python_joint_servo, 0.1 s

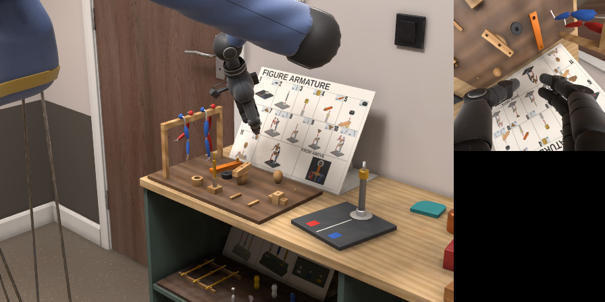R joints 57 39 -75 99 -67 -46 87, 830 -172 178, 44 1 -90, 61 73 31, 37, tips 0 -30 177, 15 29 178, -15 29 179. Torso joints 921. Base. Camera -769 -1289 825, 75 56 -35, 60 -80 -1
arm.servo_j([1.003, 0.680, -1.302, 1.733, -1.162, -0.799, 1.515])
arm.gripper.move(0.037)
arm.move_thumb(0.000, -0.030, 0.177)
arm.move_index(0.015, 0.029, 0.178)
arm.move_middle(-0.015, 0.029, 0.179)
torso.move(0.921)
base.move(0.000, 0.000, 0.000)

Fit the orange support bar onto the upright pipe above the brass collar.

arm.servo_j([1.080, 0.539, -1.368, 1.527, -1.294, -0.616, 1.369])
arm.move_middle(-0.015, 0.029, 0.178)
